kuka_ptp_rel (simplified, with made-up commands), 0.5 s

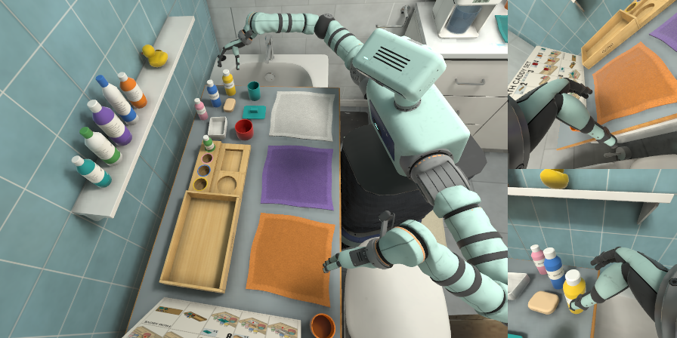R joints 23 89 12 87 111 -59 62, 611 -493 926, 35 58 -74, 86 -51 0, 72, tips 13 -3 105, 18 82 105, 4 81 106. L joints -11 87 61 133 119 -102 70, 415 376 943, 0 0 -100, -100 0 0, 81, tips 13 10 103, 18 -89 104, 3 -89 105. Torso joints 98. Base. Camera 588 478 1693, 1 -50 -86, -98 18 -11

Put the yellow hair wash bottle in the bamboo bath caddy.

R: PTP_REL {A1 1.59, A2 -1.70, A3 -3.90, A4 1.84, A5 -4.23, A6 3.11, A7 1.56}
